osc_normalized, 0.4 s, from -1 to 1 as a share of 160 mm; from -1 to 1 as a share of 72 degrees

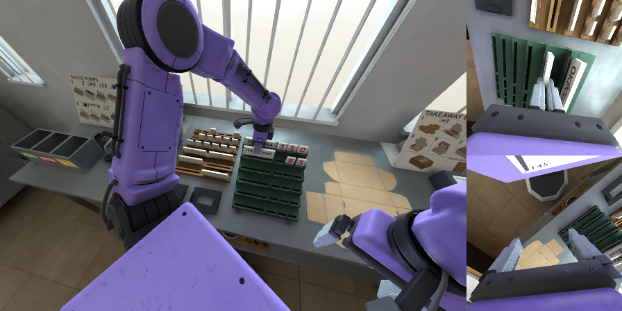R 258 -75 381, 0 0 -100, 0 100 0, 94. L 488 271 203, 0 0 -100, 86 51 0, 7. Base. Head 43 51. Camera 106 52 694, 46 43 -78, 68 -73 0

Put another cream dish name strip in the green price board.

[0.000, 0.000, 0.000, 0.000, 0.000, 0.000, -1.00, 0.003, 0.000, -0.014, 0.000, 0.000, 0.000, 1.00, 0.000, 0.000, 0.000, 0.000, 0.000]
